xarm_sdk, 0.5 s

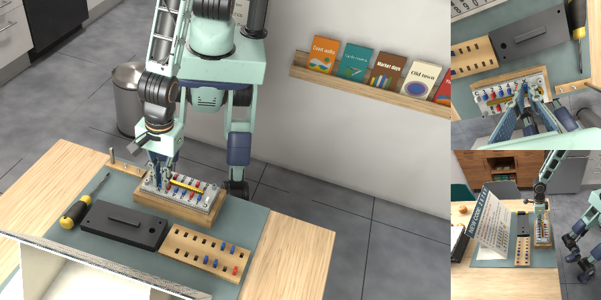R 445 -106 87, 0 0 -100, -34 -94 0, 10. Base. Camera 1155 -16 864, -73 6 -68, 0 100 9
arm.set_servo_cartesian([445.2, -105.8, 86.5, -179.8, 0.2, -20.0])
arm.set_gripper_position(62)
base.move(0.0, 0.0, 0.0)

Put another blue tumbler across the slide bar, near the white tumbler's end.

arm.set_servo_cartesian([449.3, -100.6, 104.6, -179.8, 0.2, -20.0])
arm.set_gripper_position(65)
